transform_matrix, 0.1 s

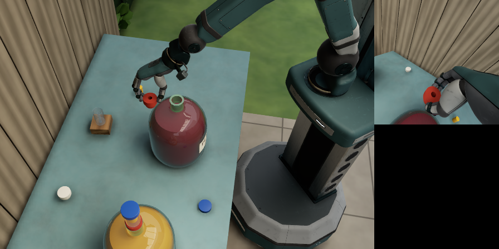R 581 -186 315, 16 17 -97, 77 -63 1, 35, tips 15 21 124, 24 72 125, 7 70 125. Base. Camera 822 515 1202, -27 -51 -81, -89 46 0
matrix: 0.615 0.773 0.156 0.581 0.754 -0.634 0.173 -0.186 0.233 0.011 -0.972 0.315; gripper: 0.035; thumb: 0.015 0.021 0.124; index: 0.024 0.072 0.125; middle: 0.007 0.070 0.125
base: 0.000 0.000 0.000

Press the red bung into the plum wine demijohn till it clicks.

matrix: 0.628 0.764 0.147 0.545 0.745 -0.645 0.167 -0.186 0.223 0.005 -0.975 0.334; gripper: 0.020; thumb: 0.017 0.040 0.119; index: 0.023 0.062 0.123; middle: 0.006 0.061 0.123
